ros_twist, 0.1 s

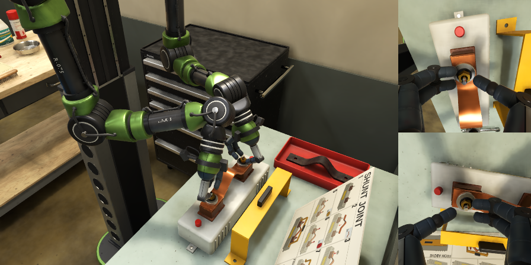R 427 -105 1008, 0 0 -100, -25 97 0, 23, tips 0 -21 130, 12 20 131, -12 20 131. L 428 77 988, 0 0 -100, 98 -22 0, 24, tips 0 21 129, 12 -20 131, -12 -20 131. Base. Camera 755 -584 1683, -47 63 -62, 81 58 -2

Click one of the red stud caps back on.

right_twist: {linear: {x: -0.002, y: -0.072, z: 0.038}, angular: {x: 0.01, y: 0.00, z: 0.61}}
right_gripper: {position: 0.024}
right_thumb: {thumb_x: 0.000, thumb_y: 0.000, thumb_z: 0.000}
right_index: {index_x: 0.000, index_y: 0.000, index_z: 0.000}
right_middle: {middle_x: 0.000, middle_y: 0.000, middle_z: 0.000}
left_twist: {linear: {x: 0.000, y: 0.000, z: 0.000}, angular: {x: 0.00, y: 0.00, z: 0.00}}
left_gripper: {position: 0.025}
left_thumb: {thumb_x: 0.000, thumb_y: 0.000, thumb_z: 0.000}
left_index: {index_x: 0.000, index_y: 0.000, index_z: 0.000}
left_middle: {middle_x: 0.000, middle_y: 0.000, middle_z: 0.000}
cmd_vel: {linear: {x: 0.000, y: 0.000}, angular: {z: 0.00}}
